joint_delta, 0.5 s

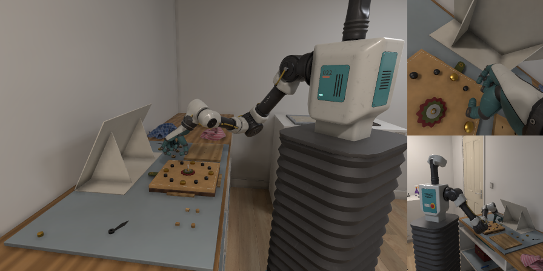R joints 0 39 115 15 -85 54, 425 -424 83, 1 8 -100, 77 -64 -5, 23, tips 16 21 107, 17 73 107, 6 43 74, -10 40 66, -21 39 60. Torso joints 391. Base. Camera 775 398 434, -49 -82 -28, -86 51 0

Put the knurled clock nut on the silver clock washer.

R554733249973615243501t500500500i499500501m500500500r500500499l499500499 B500500500
